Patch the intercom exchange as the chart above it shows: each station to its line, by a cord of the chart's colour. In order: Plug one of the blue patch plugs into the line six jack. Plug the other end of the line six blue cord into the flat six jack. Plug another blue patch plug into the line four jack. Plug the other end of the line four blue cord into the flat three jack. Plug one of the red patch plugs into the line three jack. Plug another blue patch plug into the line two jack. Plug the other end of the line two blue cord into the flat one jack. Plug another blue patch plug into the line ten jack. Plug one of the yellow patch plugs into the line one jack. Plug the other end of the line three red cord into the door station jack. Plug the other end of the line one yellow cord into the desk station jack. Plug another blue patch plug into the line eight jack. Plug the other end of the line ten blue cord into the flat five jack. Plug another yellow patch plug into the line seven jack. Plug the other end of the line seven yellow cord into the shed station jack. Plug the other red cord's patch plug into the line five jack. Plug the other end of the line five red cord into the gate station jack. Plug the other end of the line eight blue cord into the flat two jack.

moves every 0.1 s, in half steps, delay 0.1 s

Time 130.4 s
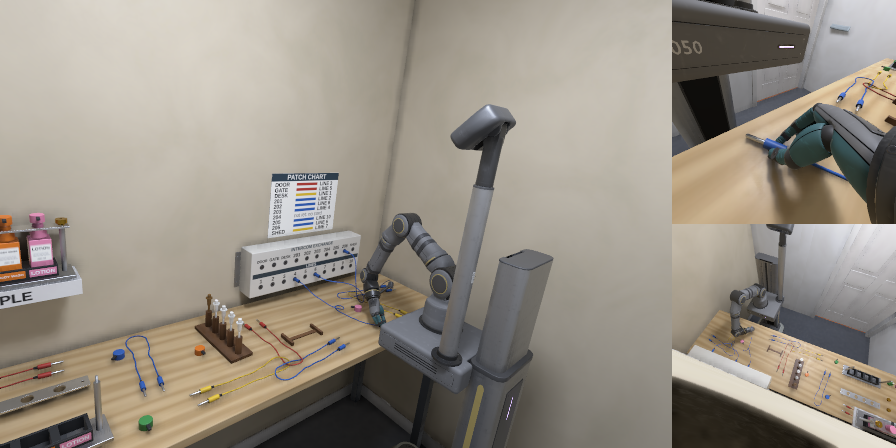C515 R570691586553582478462500407002t513529604i513549605m506537555e576587590

R492422511511522505500t500511497i502488496
R485412519521540509500t500507498i501492497
R478410529530554512500
R471414536533564512500
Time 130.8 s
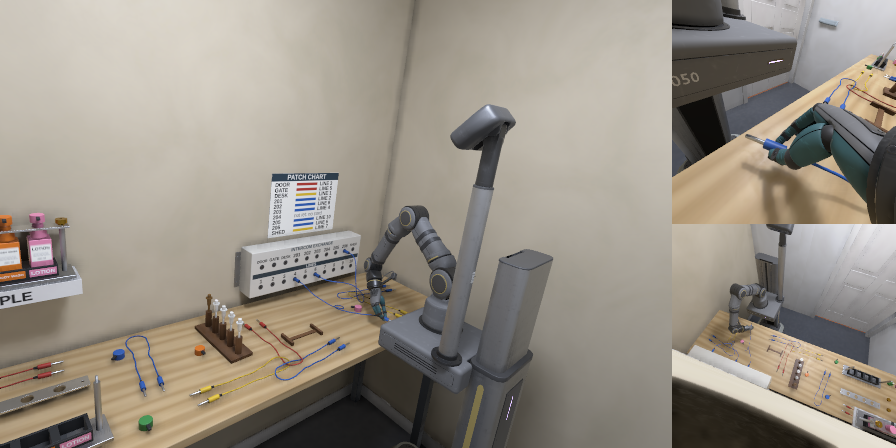C515 R568680588548585478451505413003t513528605i513549605m506538553e581578586

R467420540531570513500
R466426542531574513500
R464432543529576514500
R463436545526578514500
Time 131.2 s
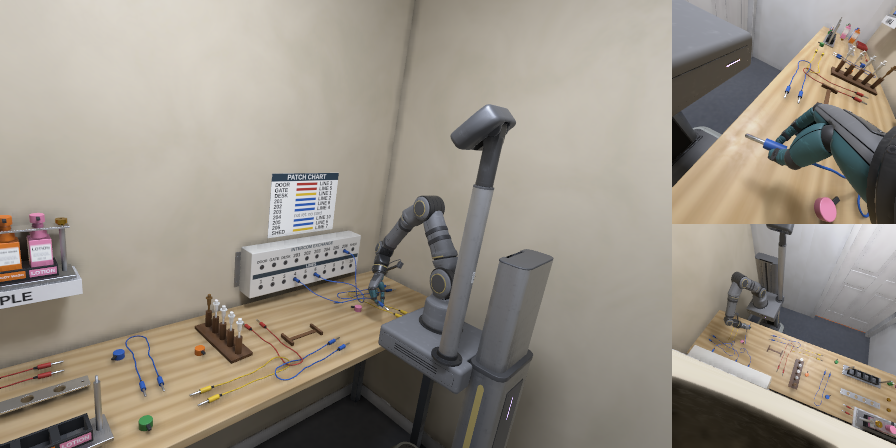C515 R563668594534592479422514439003t513528605i513549605m506538553e590566577

R463440545522578515500
R463442545519580515500
R463444545517580517500
R463444545515580517500
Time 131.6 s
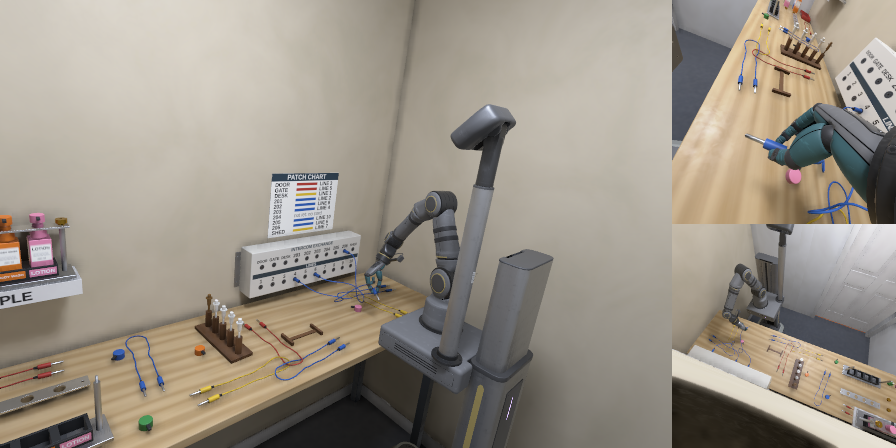C515 R556659601518596479403513478003t513528605i513549605m506538553e597560568

R464446543513580518500
R464446543509580520500
R464446543508580521500
R464446543506578523500
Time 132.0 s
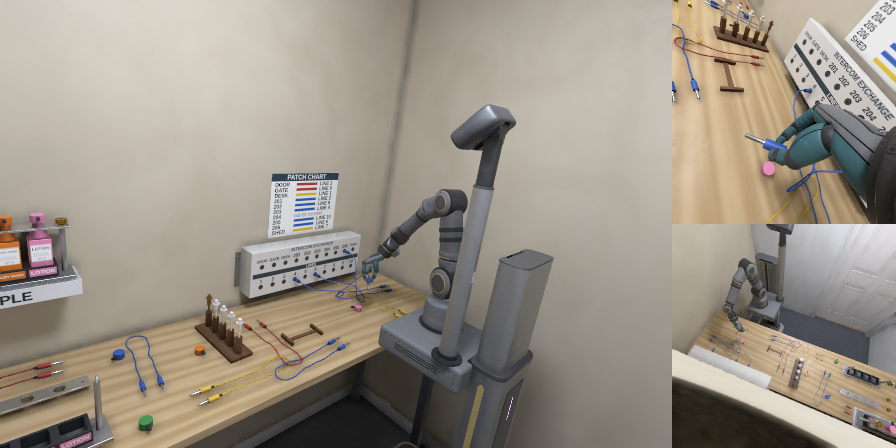C515 R550651607500598482402504521003t513528605i513549605m506538553e602556559

R463446542505578524500
R463446542503578525500
R463446545501578525500
R463446545499578527500
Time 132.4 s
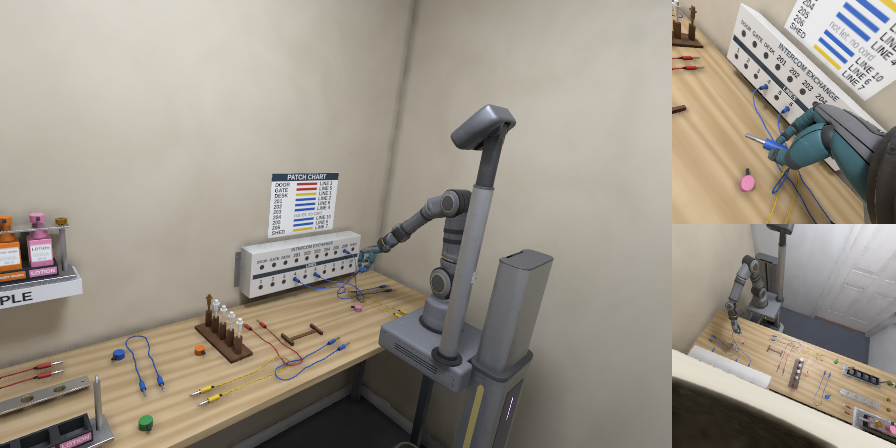C515 R543642614481598488420492559003t513528605i513549605m506538553e606554552

R461444543498578528500
R460442542498578531500t502510497i501491497
R457442539496576533500t503512496i502489496
R454438536495576534500t502513496i502488496
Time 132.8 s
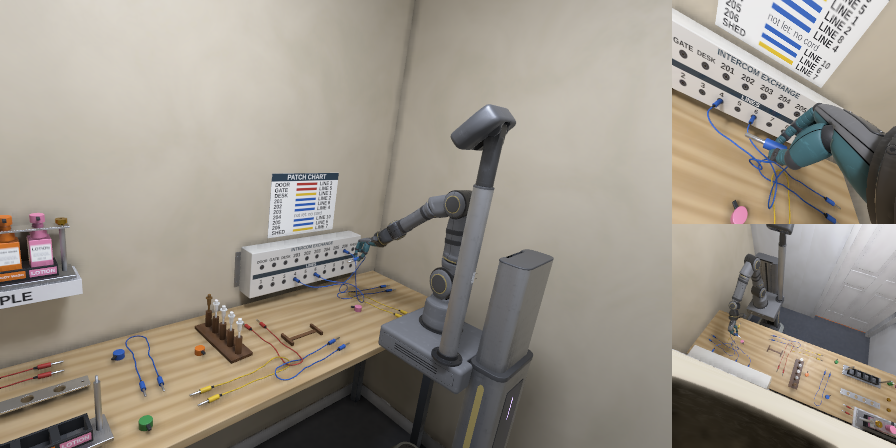C515 R537634621464593499453483586003t513528604i513549605m506538553e607554547

R451436531494574535500t502514495i503486495
R448446508489574534500t502516494i503485494
R446464476484574531500t502517494i503484494
R447498457481574523500
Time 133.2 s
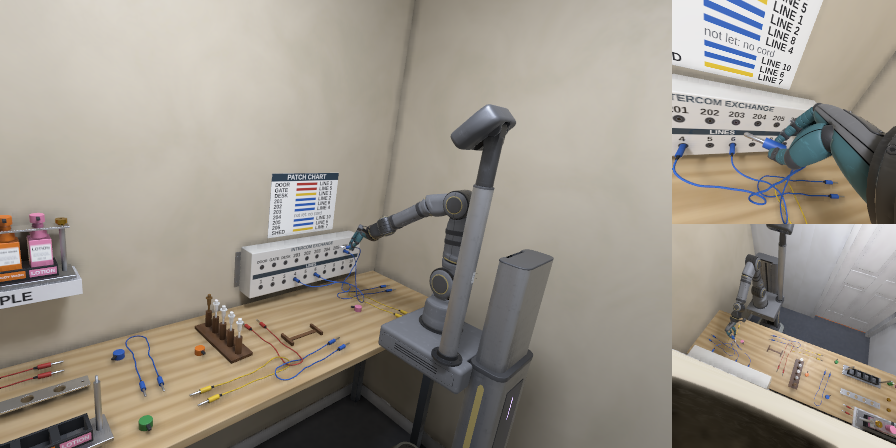C515 R529625625450585513493482598002t514529604i515549605m506538553e607554546

R451538461476576513500t502516494
R453570483477578503500i499483493
R453588508480580498500
R450588527484578496500t505515494i497483492
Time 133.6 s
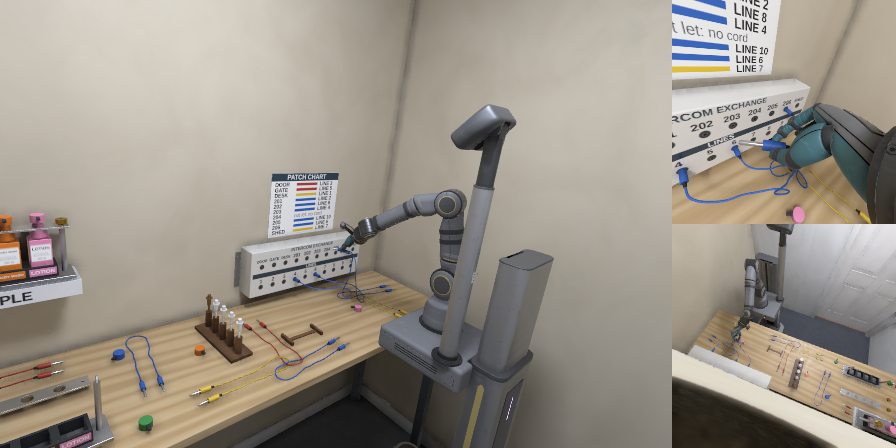C515 R521630621450584523534494594001t512529604i520548606m506538553e600555551

R447580541490574499500
R446568548496562502500t508515495
R447554552497546503500i499484493
R454540548500528503500
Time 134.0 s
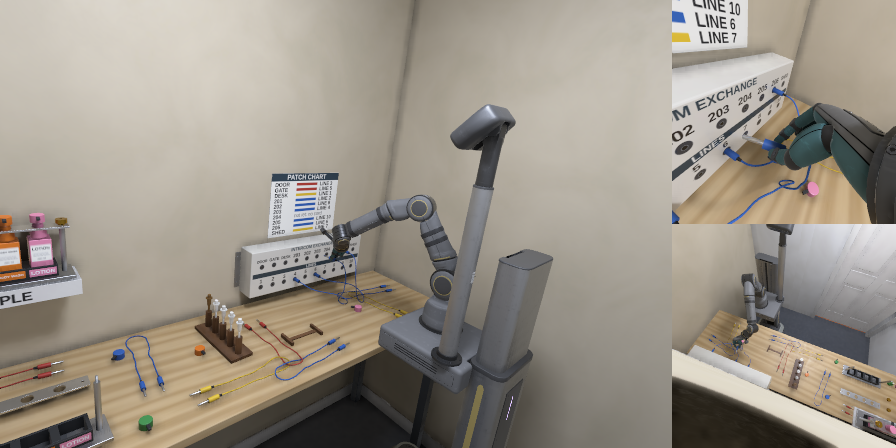C515 R513642627462586535567499574003t515528604i515548605m506538553e581564564

R463526542t502518494i502487495
R474516530
Rt498517494
Rt497511496i502490496
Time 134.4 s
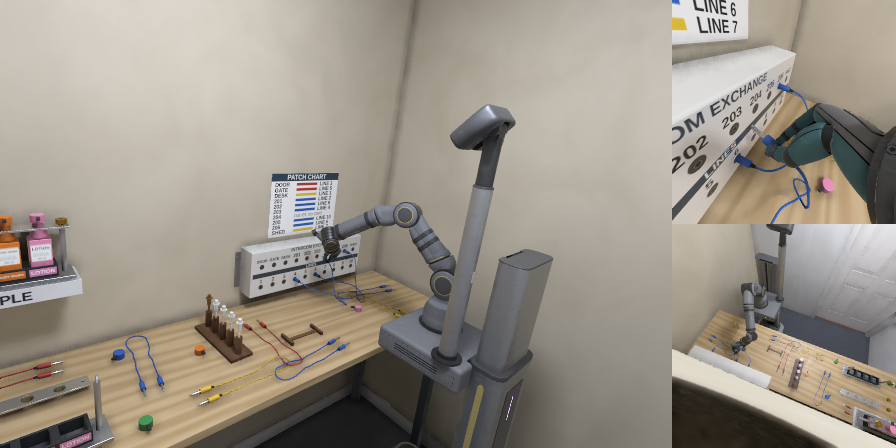C515 R507647633465585538573500568002t519529604i513549605m506538553e572573570

Rt496506498i501493498
hold
hold
Ri501492497
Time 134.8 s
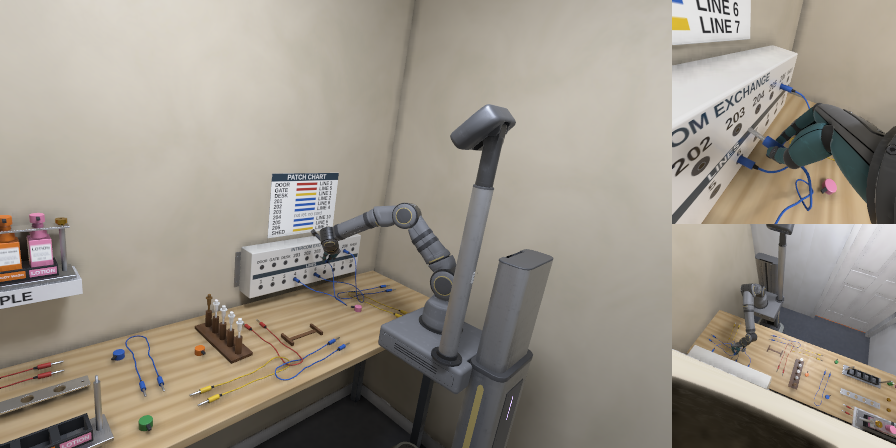C515 R506647634465585538573500568003t516528604i513550606m506538553e571574571

hold
R500498503499496499500
R497498509496490496500
R495498511494484494500
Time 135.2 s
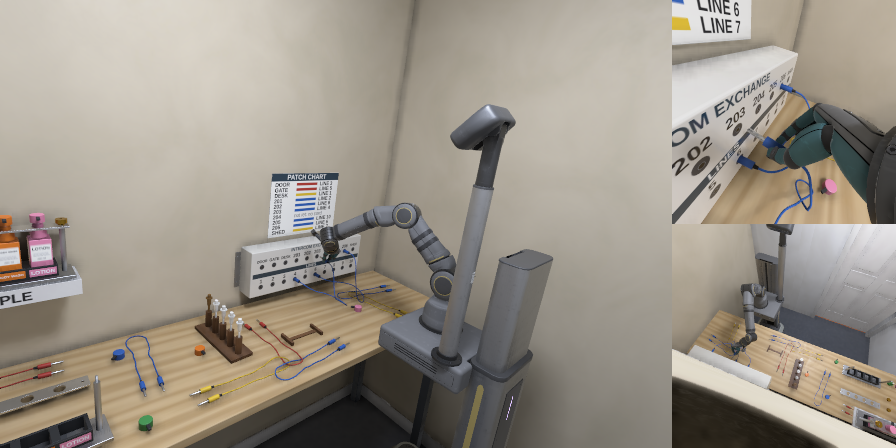C515 R506647634465585538572500569003t516528605i513550605m506538553e571574571

R493500513493480493500
R493500513493482493500
R492500514
R489500514t498507498m500500501
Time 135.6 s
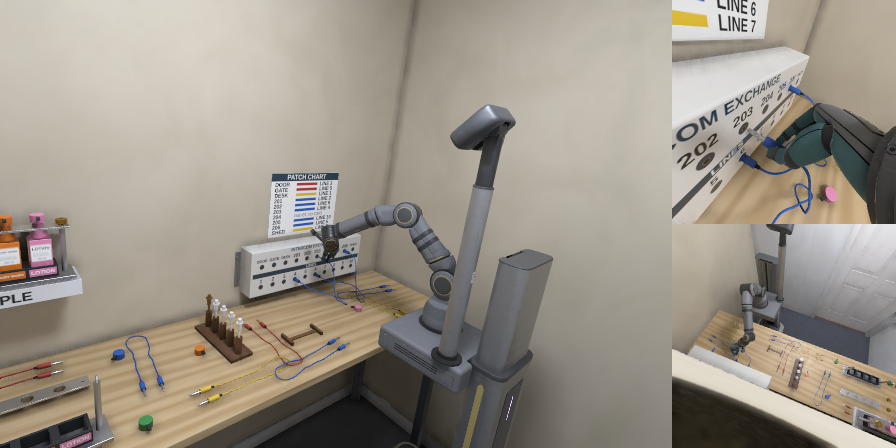C515 R505647635464588531566500575003t516528605i513550605m506538553e572574572

R488500516
R489500514
R490498513
R492500509
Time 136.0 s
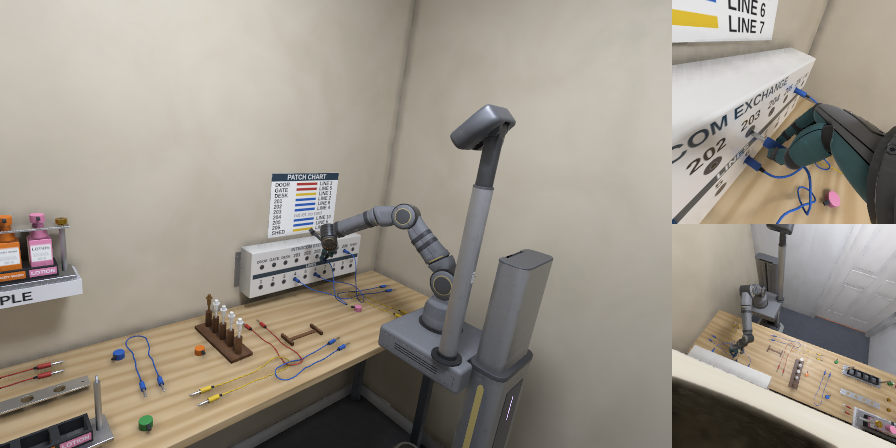C515 R503647637465588530565500576003t514528605i513550605m506538554e571575573

R492498509
R493498507
R495498509
R495500509t499508497i501491497
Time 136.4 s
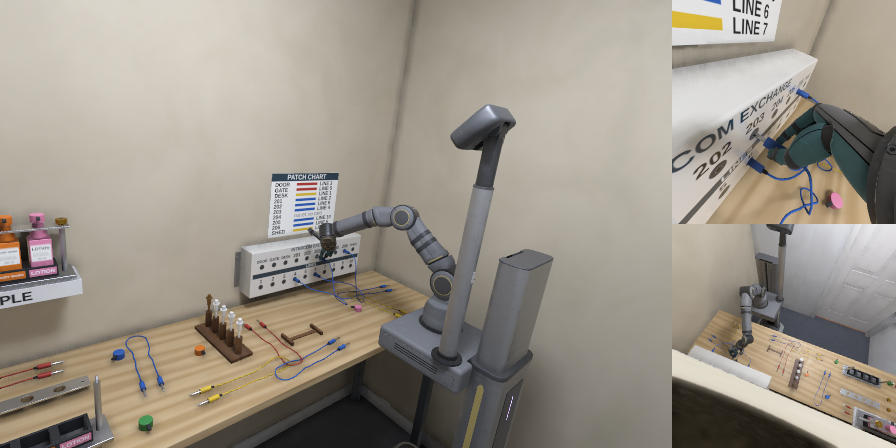C515 R502647638465588530565500576003t514528604i513550605m506538554e570577574

R495500509t500510497i502489497m500500499
R495500509t501512497i502488496
R493500507t502513496i502486495
R493500507t503515495i503485494
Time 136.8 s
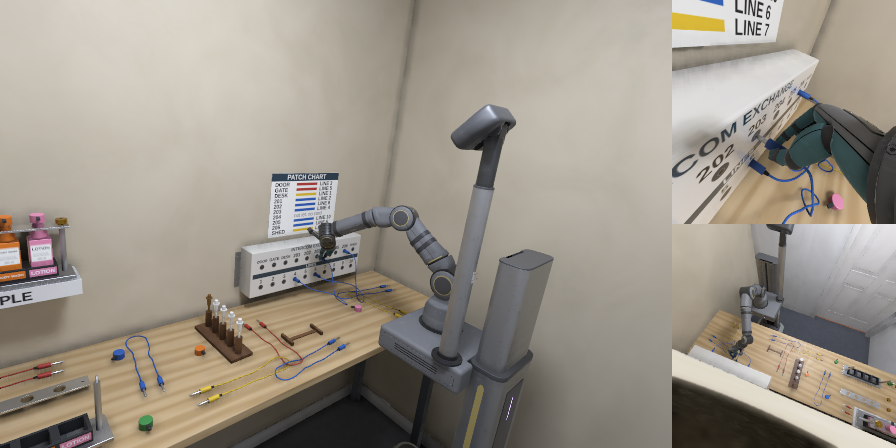C515 R502647639465589530565500576003t512528605i513549605m506538553e570577575

R493500507t503517494i503484493
hold
hold
hold
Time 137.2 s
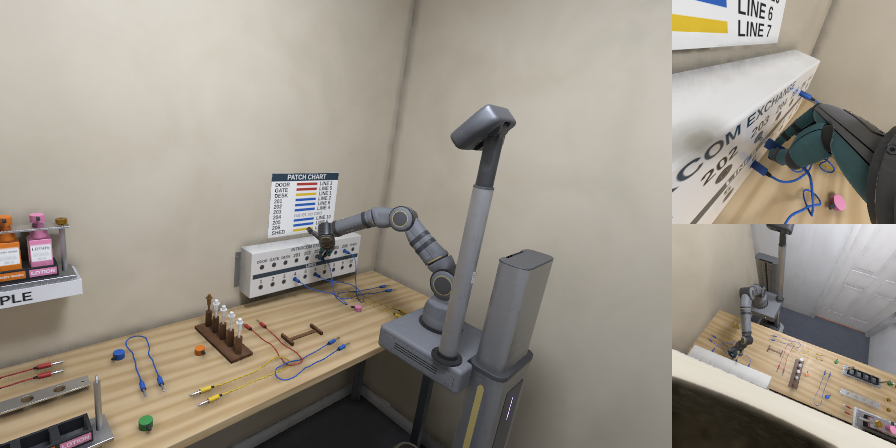C515 R501647640465588530565500576002t513528604i513549605m506538553e569578575

Rt502513496i502488496
R500500503t501504499i501496499
Rt500499500i500501500
Rt500499500
Rt500498500i500501500
Rt500498500i499502500
Rt500495500i499506500m500500501
Rt500494500i500507500m500500502
Rt500496500m500499506
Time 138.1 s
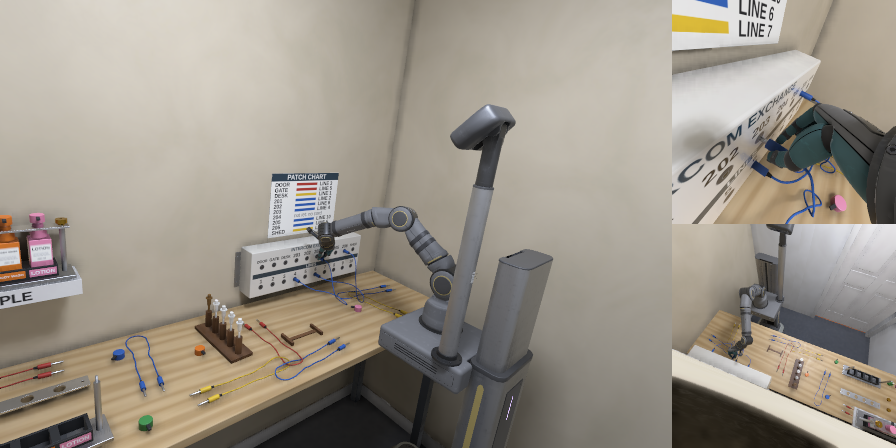C515 R501647640464588530565500576009t513524605i513553605m506538553e569578575

Ri500503500m499499503
Rm499499506
hold
R501500499501500501500m500500504
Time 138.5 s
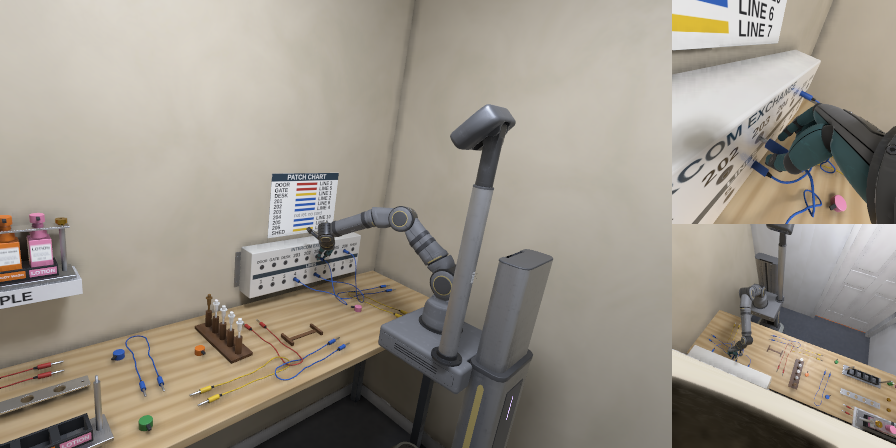C515 R501647640464588530565500576015t512520605i513558605m505536558e569578575

R508502491507504507500
R515502484515508517500
R519504480520512522500
R519504480525514526500
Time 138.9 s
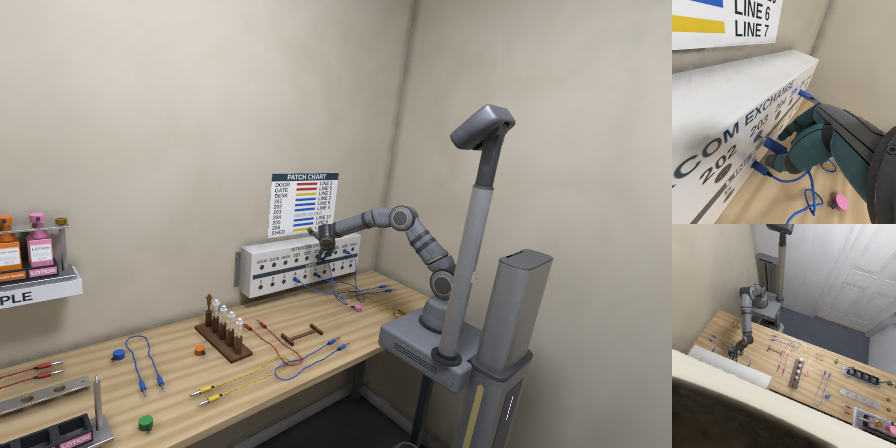C515 R501647639462586533566500575015t512520605i513559606m505536562e570577574

R517506480525514526500m500500501
R515506481525514526500
R510504487517510519500
hold
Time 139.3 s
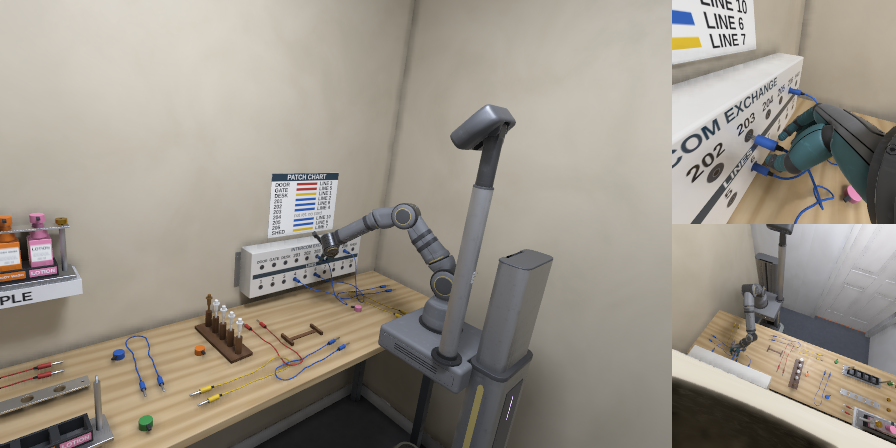C515 R504648636454575547571499570015t512520605i513559606m505536562e570574569

hold
hold
hold
hold
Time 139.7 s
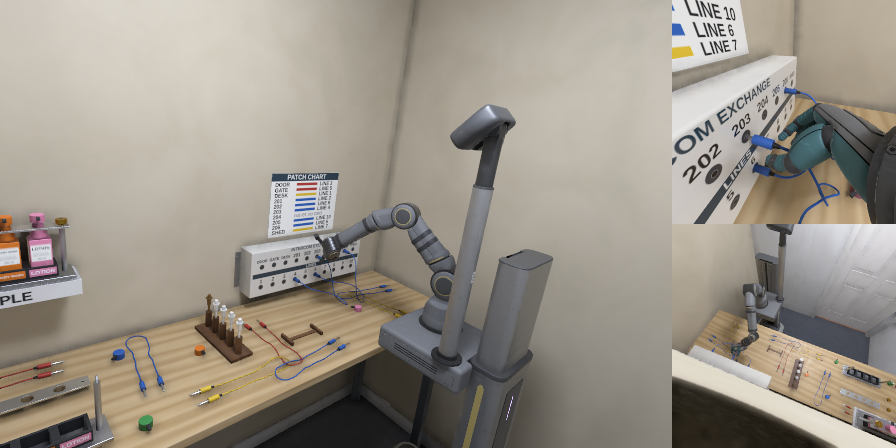C515 R504648635452571552573500568015t512520605i513559606m505536562e570573568

Rt500504500i500497500
Rt500506500i500494500
Rt500506500
Rt500505500i500494500
Rt500505500i500494500
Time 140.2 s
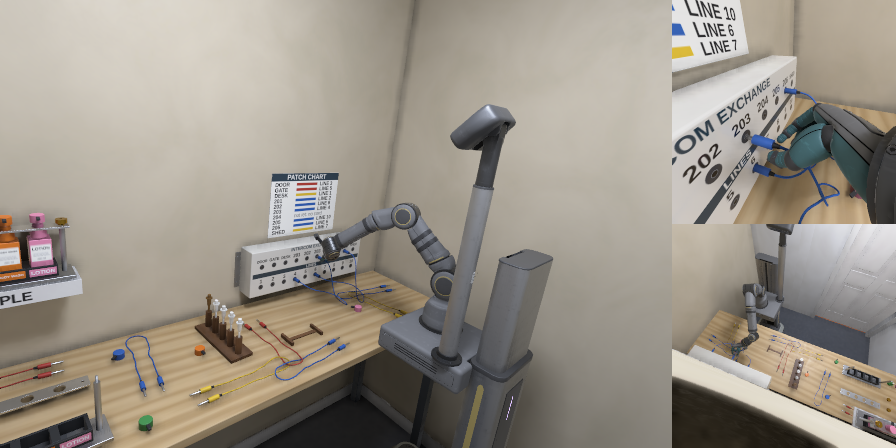C515 R504648635452571552573500568007t513526605i513554606m505536563e570573568

Rt500505500i501494500
Rt500505500i501493500
Rt500506500i501494500
Rt500502499i500497499
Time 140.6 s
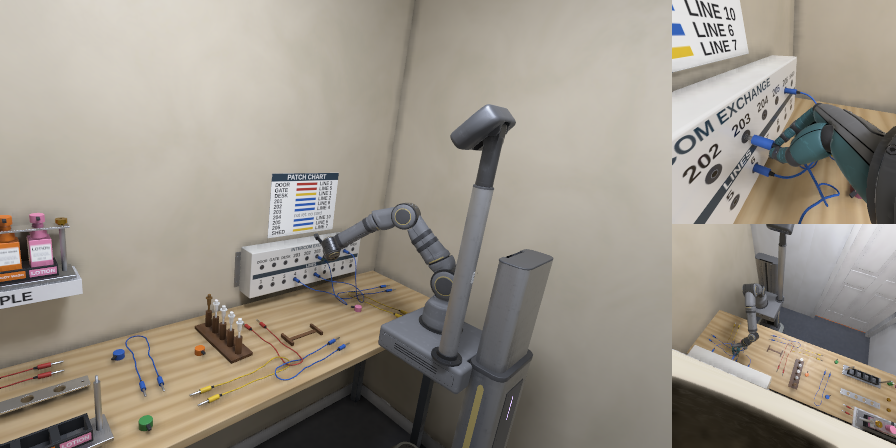C515 R504648635452571552573500568000t513530605i513548606m505536563e570573568

R497500506t501508497i502491496m500500499
R492500511t501517494i503482493m500500497
R486498517t502516495i503483494
R482498522t502517494i503482493m500500497
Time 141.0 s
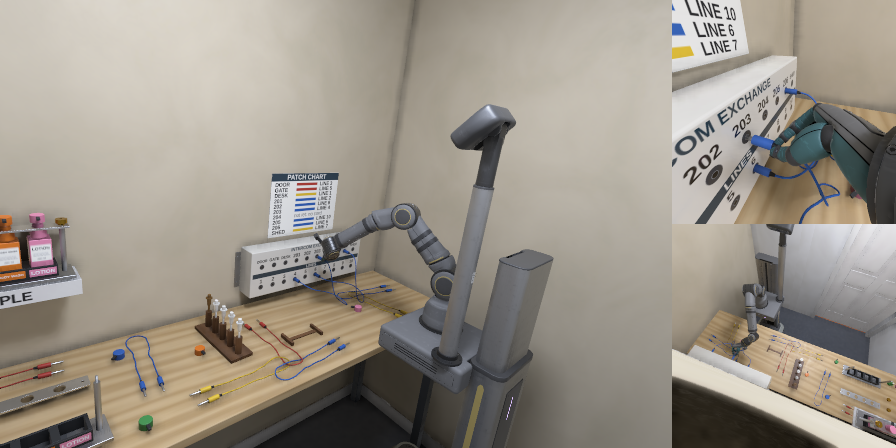C515 R504648636452571552573500568000t512532605i515546606m505536561e570574569

R479500524t502518493i503480492m500500497
R478502526t503520492i504479491
R482500522m500500497
R485500516
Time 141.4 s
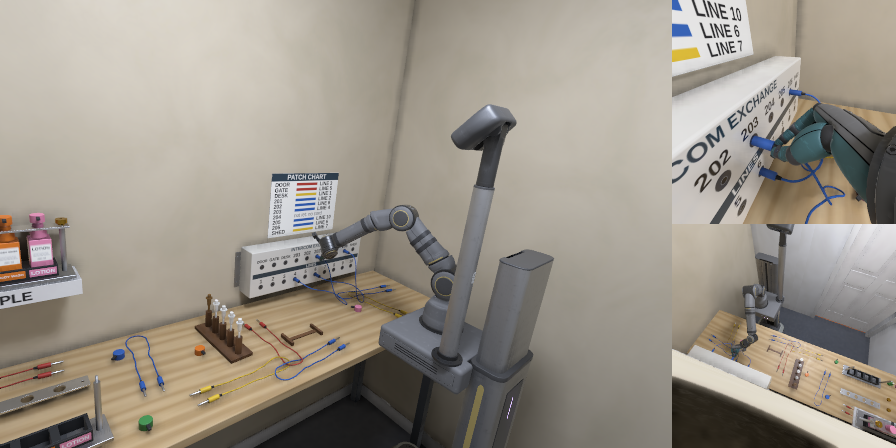C515 R502647638452571552573500568000t511532605i514546606m505536557e568576570

Rm500500497
R486502514
hold
Rm500501499
hold
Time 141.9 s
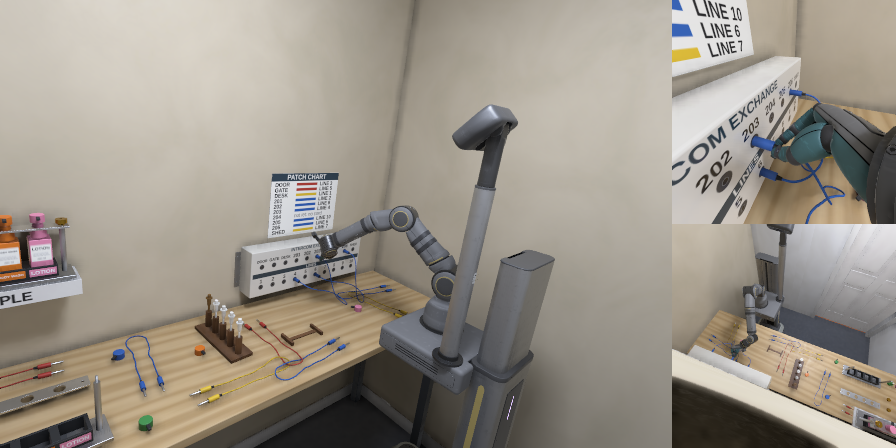C515 R502647638453571552574500568000t511532605i514546606m505537553e568576570

hold
R496502504t504517493i504482492
R503502497t503506497i501494497m500499503
R506502494t502493499i500508499m500499507
R507500493t501488500i499513499m500499507
R510492493t501487500i499513499
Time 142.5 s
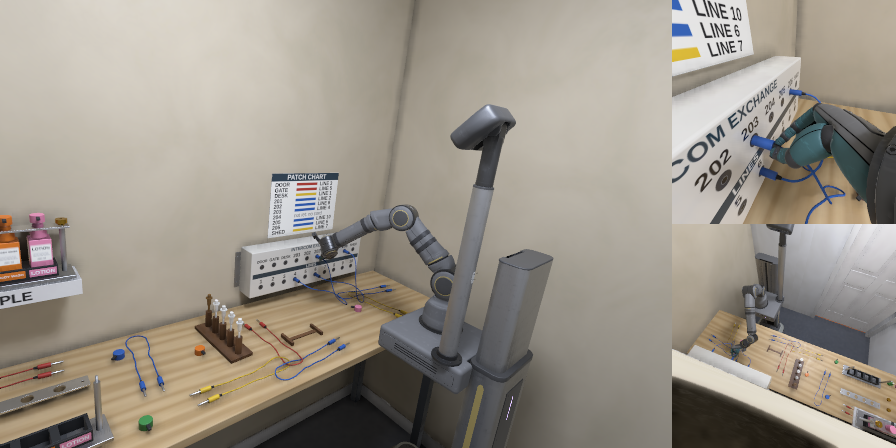C515 R502648638452571552573500568001t512529604i513549605m505536558e568575570

R513486490t500492500i499508500
R521478481501500499500t500498500i500502500m500500502
R532476470504502496500
R541474454514502486500
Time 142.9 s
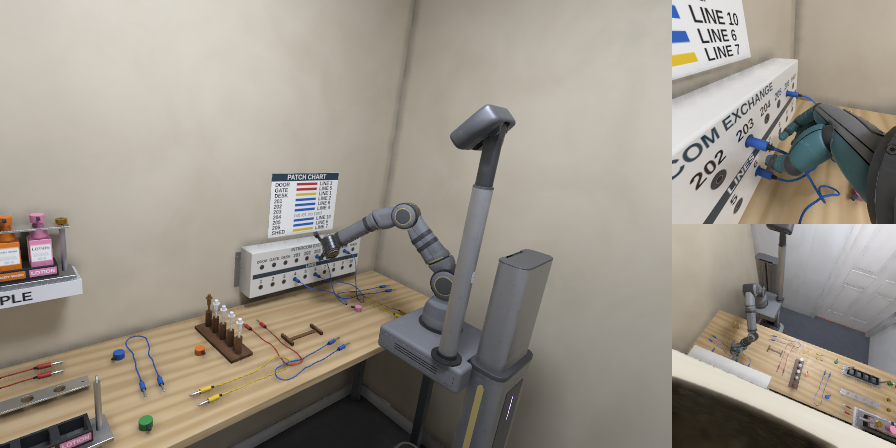C515 R504646636452571552573499568016t513519604i513559605m505536562e570573569

R553474442524500475500m500501500
R564474431531490471500
R572476425531480474500
R571480429518468487500
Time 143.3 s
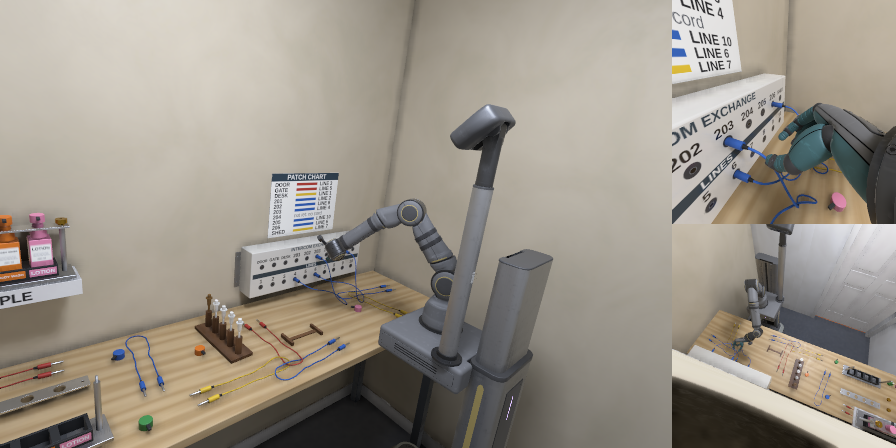C515 R512642627459569559571483569015t513520604i513559605m505537562e573568563

R565486438501462499500
R557492449487464507500
R549496458482470510500
R539498468483478509500
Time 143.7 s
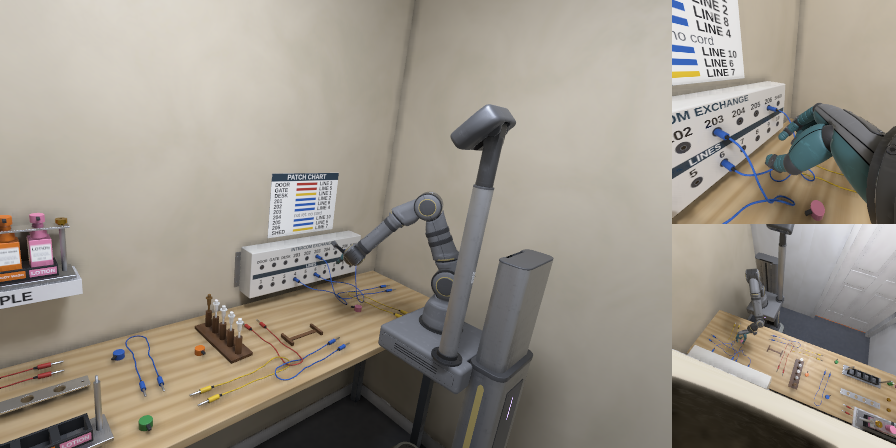C515 R522639617449569552556480580015t513520604i513559605m505537562e584560556

R529500475486484506500
R519500485
hold
hold
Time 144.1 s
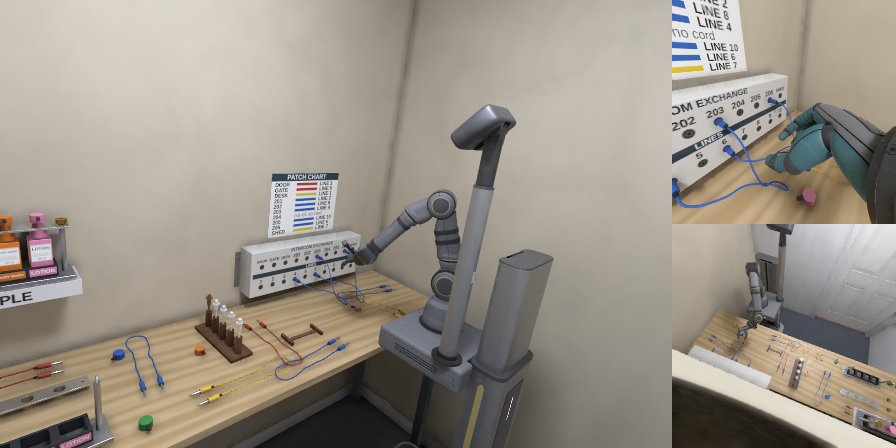C515 R526639613443570543550488586015t513520604i513559605m505537562e594556552

hold
hold
B500502500
B499509500
B499519500
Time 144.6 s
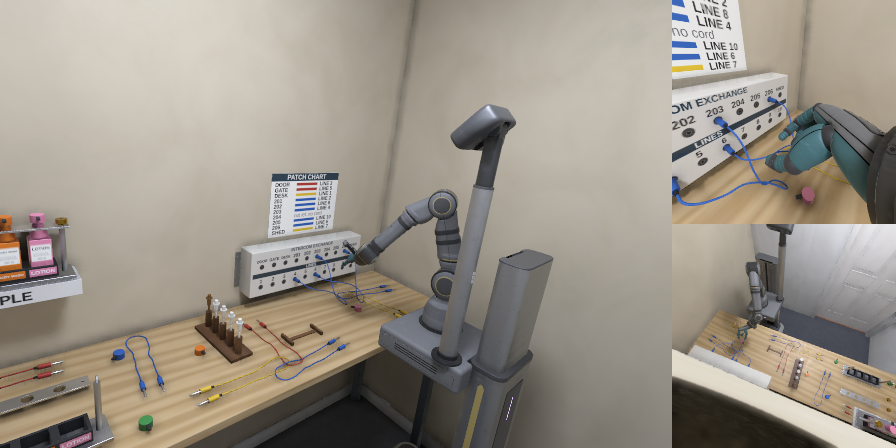C515 R526639612443570542549488586015t513520604i513559605m505537562e594556551

B498530501
B497539501
B497548501
B496555501
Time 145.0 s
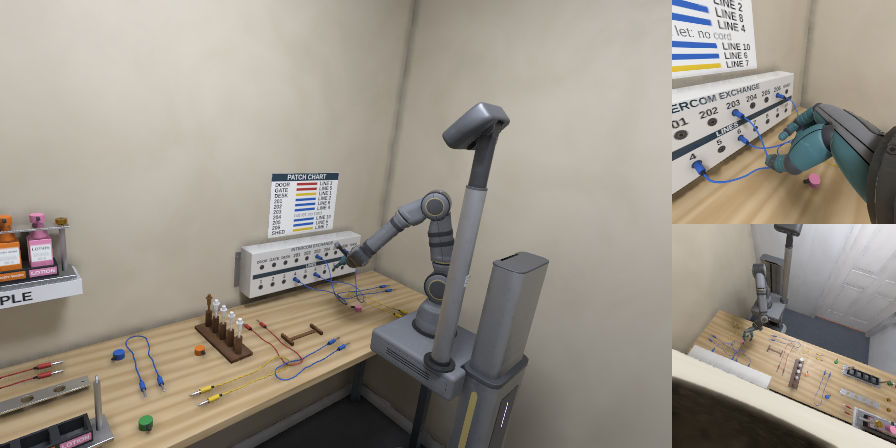C515 R517639602443570542549488586015t513520604i513559605m505537562e587556543

R497500500 B496561502
B495566502
B495570502
B495571501
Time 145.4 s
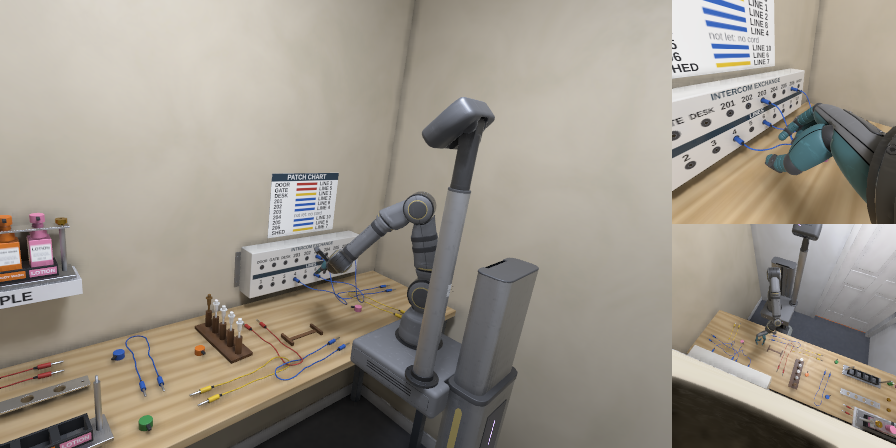C515 R499639583442570542549488586015t513520604i513559605m505537562e570556524

B496571501
B496570502
B495567502
B495562502
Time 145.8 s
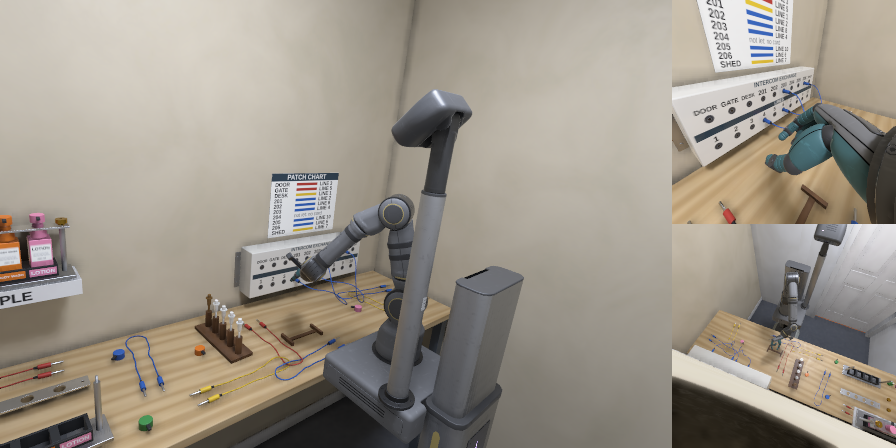C515 R478639560442570542548488587015t513520604i513559605m505537562e550556503

B496556501
B497549501
B497541501
B498532501
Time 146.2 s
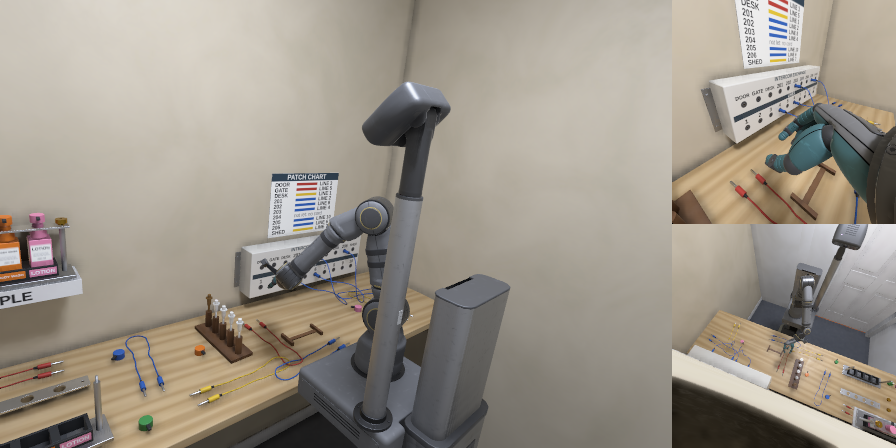C515 R463639543442570542548488587015t513520604i513559605m505537562e534556485

B499522500
B499511500
hold
hold
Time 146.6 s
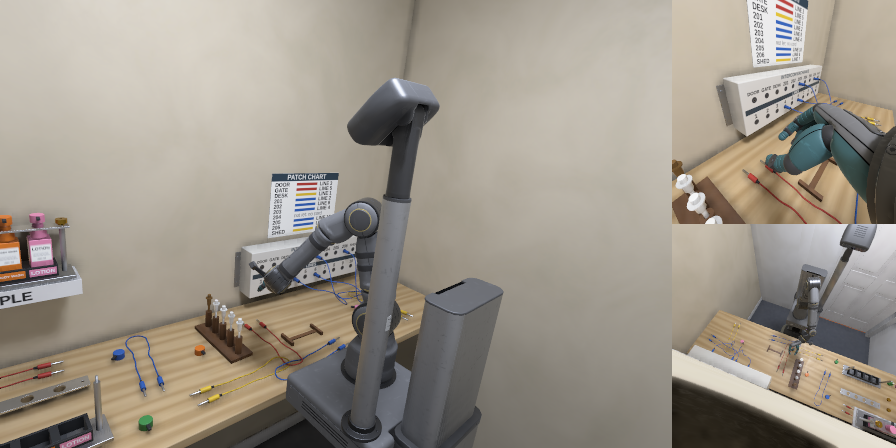C515 R457639537442570542548488587015t513520604i513559605m505537562e527556477

hold
hold
R504512518493502501500
R511526537486504506500
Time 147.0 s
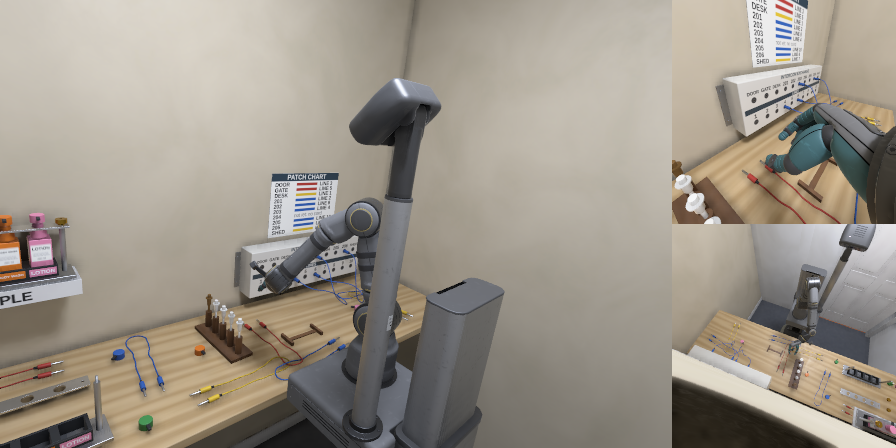C515 R458639537442570541548488587015t513520604i513559605m505537562e527556477

R519554561472504509500
R522580572462504510500
R523610576460504506500
R520632573467506499500
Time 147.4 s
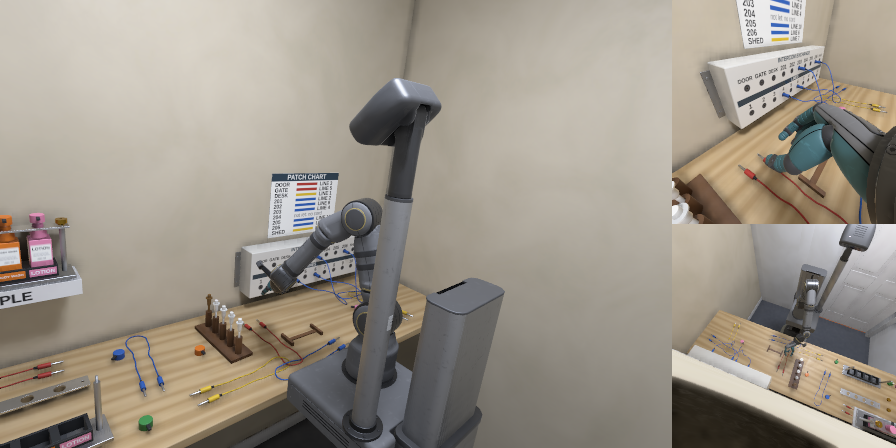C515 R460648545440573533550503586015t513520604i513559605m505537562e525557480

R513640564484506487500
R506636554500506480500
R497618542510504479500
R490600533511502483500
